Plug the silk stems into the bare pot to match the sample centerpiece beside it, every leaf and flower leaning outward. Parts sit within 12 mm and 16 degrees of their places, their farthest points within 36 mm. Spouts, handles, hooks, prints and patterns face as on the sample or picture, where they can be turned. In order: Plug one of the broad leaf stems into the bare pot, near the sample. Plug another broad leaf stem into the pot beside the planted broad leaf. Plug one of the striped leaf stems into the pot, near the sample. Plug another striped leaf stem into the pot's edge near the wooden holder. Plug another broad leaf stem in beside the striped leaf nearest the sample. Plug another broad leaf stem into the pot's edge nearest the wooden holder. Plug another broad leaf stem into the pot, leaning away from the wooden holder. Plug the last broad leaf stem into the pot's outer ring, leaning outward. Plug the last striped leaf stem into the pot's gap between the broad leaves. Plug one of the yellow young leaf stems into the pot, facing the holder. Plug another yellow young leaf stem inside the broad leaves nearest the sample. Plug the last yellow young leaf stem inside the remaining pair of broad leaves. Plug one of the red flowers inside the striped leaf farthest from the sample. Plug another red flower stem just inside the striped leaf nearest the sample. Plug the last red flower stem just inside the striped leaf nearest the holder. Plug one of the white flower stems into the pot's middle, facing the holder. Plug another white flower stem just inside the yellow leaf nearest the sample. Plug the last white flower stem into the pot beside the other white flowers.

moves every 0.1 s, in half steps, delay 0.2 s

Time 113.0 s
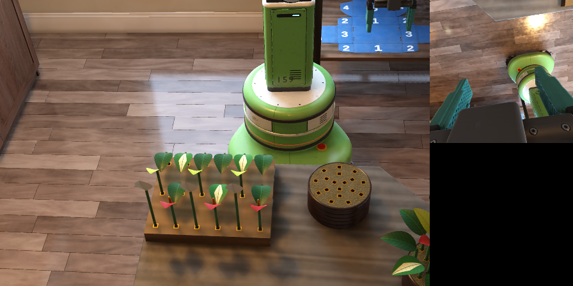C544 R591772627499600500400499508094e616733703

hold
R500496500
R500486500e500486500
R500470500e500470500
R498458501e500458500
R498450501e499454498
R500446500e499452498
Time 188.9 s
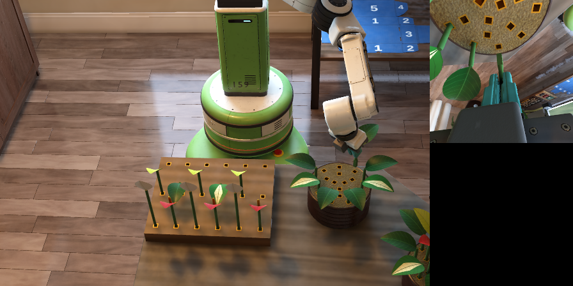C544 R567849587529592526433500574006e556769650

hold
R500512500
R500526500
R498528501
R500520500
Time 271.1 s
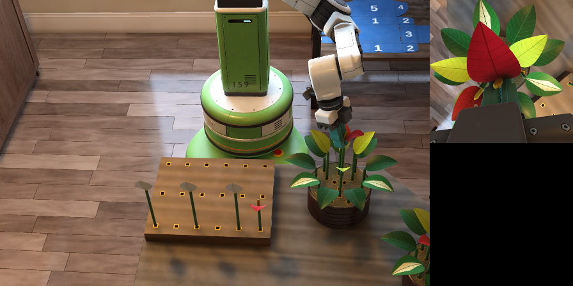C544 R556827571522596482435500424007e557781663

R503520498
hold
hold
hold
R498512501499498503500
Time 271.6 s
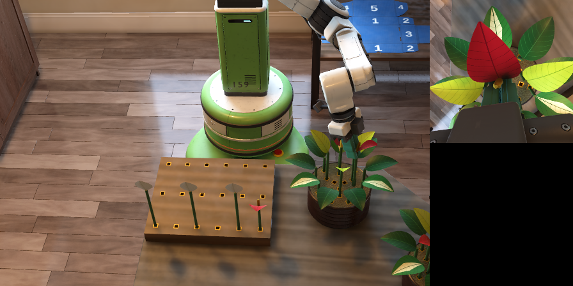C544 R562834570523596482439500421007e556783663

R500526500
R500528500
R500522500
R500524500500492500500
R497528499500486500500
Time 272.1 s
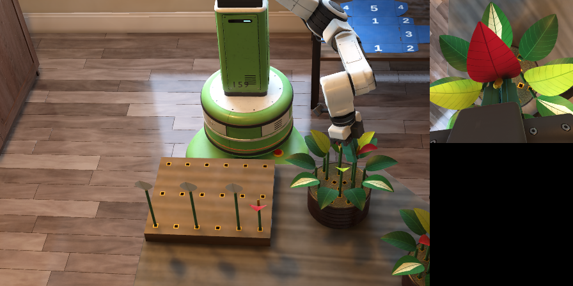C544 R562838570522596482440499420007e554785663

R497530499500484500500
R498534501500488500500
R500532500498492501500e494508497
R500530500
R500522500
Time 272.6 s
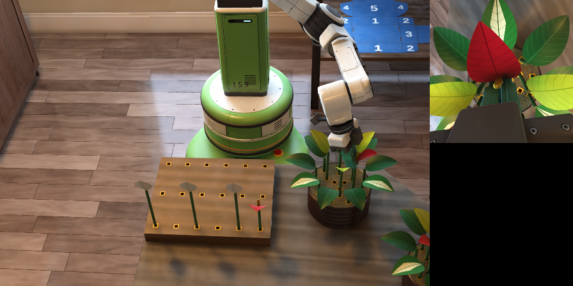C544 R562845569525596484448500415007e552788662

hold
hold
R498506501501514502500
R499500503501524502510
R499500503501518502508
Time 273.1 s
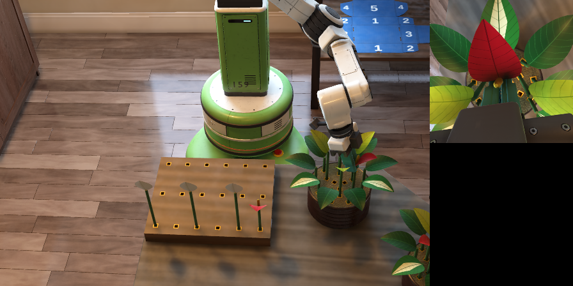C544 R562847569525595484449499414007e552789662

hold
hold
R500496500
R498488501
R496480505
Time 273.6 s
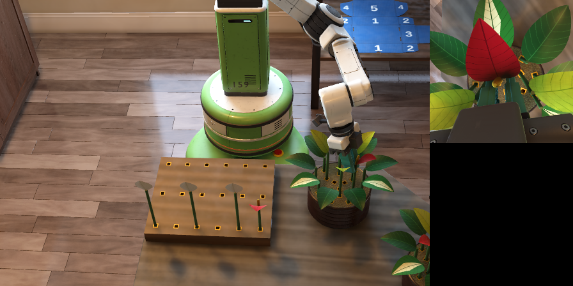C544 R562848570523596482440499420015e552789663

R492470507
R491462508
R489454509
R487448510500502500509e515478503
R472454504501512502500
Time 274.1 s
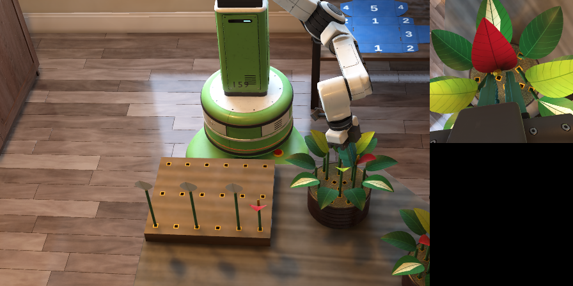C544 R561842571523596482440499420015e554788664

R458466499501522502500
R439478491503530501500
R430486487502534499500
R418496482501538502500
R415504480501538502500e488500475
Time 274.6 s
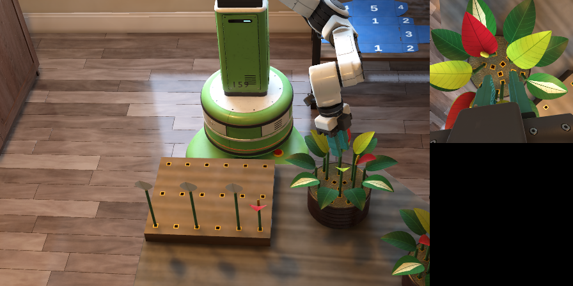C544 R552831571519596480429499430024e556784664

R408512477503538501500e484500468
R404518474502538499500e479504464
R403524473501538502500e474508462
R406528473501538502500e471508461
R410532471501538502500
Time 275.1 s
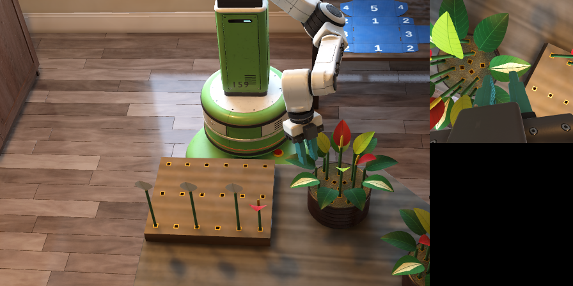C544 R528833565511596476409500459024e552785657

R412536472502538499500
R422542473502538499500
R431544473501538502500
R445546476501532502500
R458548478500526500500
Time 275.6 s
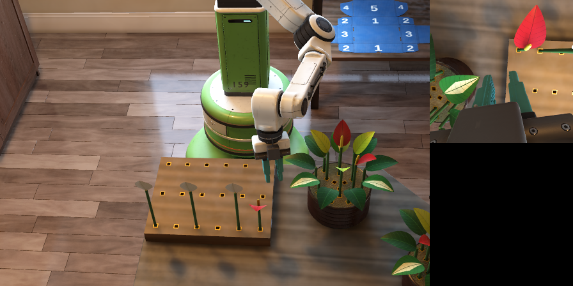C544 R504842558502597475400500493024e542787646

R477552481e474508483
R492552486500504500500
R498544489
R499536491
R500524493
